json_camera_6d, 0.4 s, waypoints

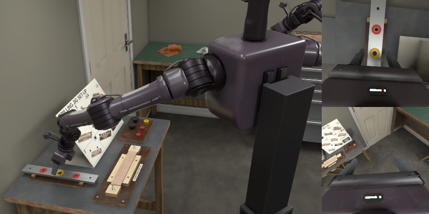R 491 -322 1546, -57 35 74, 69 -28 67, 110. L -446 261 1433, -39 76 52, 24 -46 85, 66. Base. Camera 968, -1 -88 -47
{"right": {"position": [0.491, -0.322, 1.546], "rotation": [-0.447, -0.891, 0.080, 0.687, -0.284, 0.669], "gripper": 0.110}, "left": {"position": [-0.446, 0.261, 1.433], "rotation": [-0.891, -0.454, 0.001, 0.237, -0.463, 0.854], "gripper": 0.066}, "base": [0.000, 0.000, 0.000]}

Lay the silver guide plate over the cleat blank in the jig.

{"right": {"position": [0.490, -0.322, 1.546], "rotation": [-0.447, -0.891, 0.079, 0.687, -0.285, 0.669], "gripper": 0.110}, "left": {"position": [-0.445, 0.285, 1.447], "rotation": [-0.891, -0.454, 0.002, 0.238, -0.463, 0.854], "gripper": 0.066}, "base": [0.000, 0.000, 0.000]}
